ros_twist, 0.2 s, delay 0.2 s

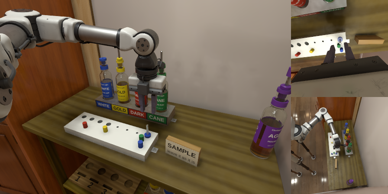R 615 -102 141, 1 0 -100, 9 -100 0, 30. Base. Camera 176 -319 457, 78 40 -48, 44 -90 -4

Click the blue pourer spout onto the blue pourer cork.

twist: {linear: {x: -0.009, y: 0.001, z: -0.044}, angular: {x: 0.00, y: 0.00, z: 0.00}}
gripper: {position: 0.030}
cmd_vel: {linear: {x: 0.000, y: 0.000}, angular: {z: 0.00}}
